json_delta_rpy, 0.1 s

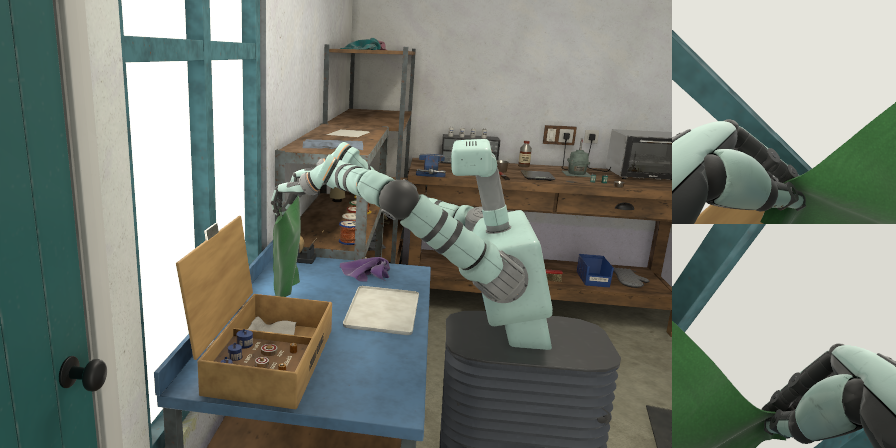R 707 -145 318, 34 10 -93, 94 1 34, 0, tips 10 35 105, 18 40 105, 3 39 105. L 708 31 317, 34 -10 -94, -94 0 -34, 0, tips 11 -34 106, 19 -42 106, 2 -41 106. Base. Camera 291 1589 758, 16 -95 -28, -98 -17 3

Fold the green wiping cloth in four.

{"right": {"position": {"x": 0.8, "y": 0.4, "z": -0.7}}, "left": {"position": {"x": -0.3, "y": 0.5, "z": -0.5}}}
